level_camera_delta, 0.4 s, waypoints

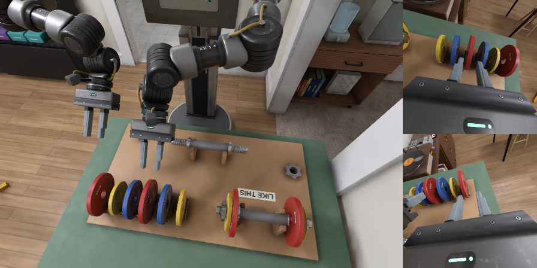R -312 492 334, -12 57 -81, -99 0 15, 30. L -146 524 249, -12 65 -75, -99 -1 16, 30. Camera 1500, -1 83 56, 100 1 0

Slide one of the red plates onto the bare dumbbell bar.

R502500500500500500500 L497528490500499500500
